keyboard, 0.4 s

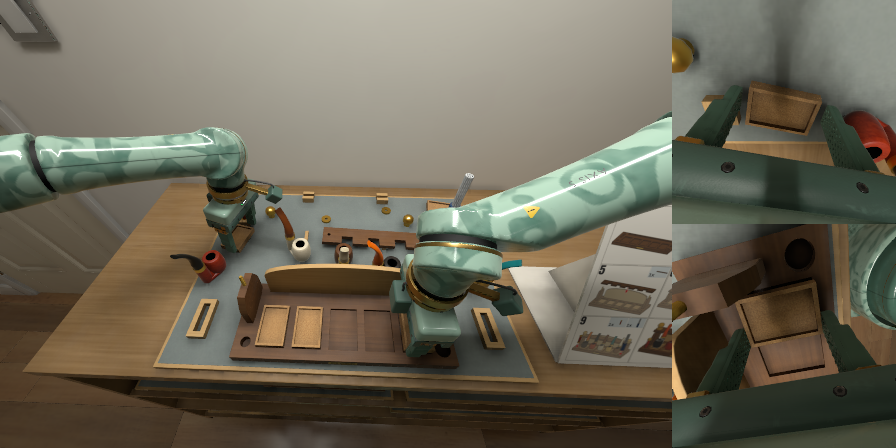R 120 404 151, 0 100 0, -4 0 -100, 68. L -214 422 364, -12 99 3, -28 0 -96, 75. Base. Camera 464, 0 73 68, 100 0 0

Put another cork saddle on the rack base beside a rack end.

R> f10 w1 x6 L> f6 s1
